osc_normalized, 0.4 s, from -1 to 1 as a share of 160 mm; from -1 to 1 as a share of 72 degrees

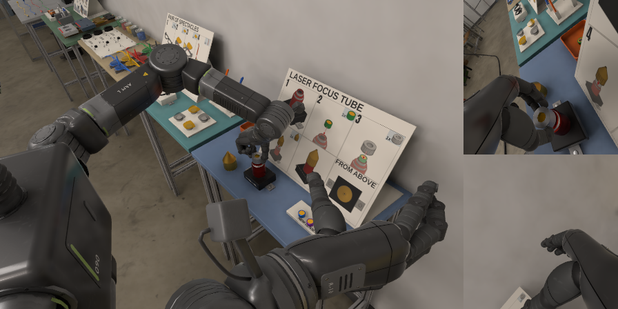R 470 -212 471, 59 79 -18, 80 -59 6, 96, tips 15 -12 123, 21 106 124, 4 106 125, -13 107 122, -28 104 102. L 477 280 99, 0 0 -100, 39 -92 0, 30, tips 15 -25 125, 24 -69 125, 6 -70 125, -10 -40 66, -21 -39 59. Base. Camera 298 -415 756, 11 74 -66, 95 -27 -14

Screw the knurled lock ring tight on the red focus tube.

[-0.002, 0.001, 0.001, 0.000, 0.000, 0.000, -1.00, 0.000, 0.000, 0.000, 0.000, 0.000, 0.000, 0.000, 0.000, 0.000, 0.000, 0.000, 0.000, 0.000, 0.000, 0.000, -0.006, 0.000, -0.006, -0.006, 0.001, -0.209, 0.74, 0.009, -0.116, -0.035, -0.011, 0.056, -0.016, -0.006, 0.051, -0.017, 0.001, 0.001, -0.010, -0.004, -0.006, -0.009, 0.000, 0.000, 0.000]
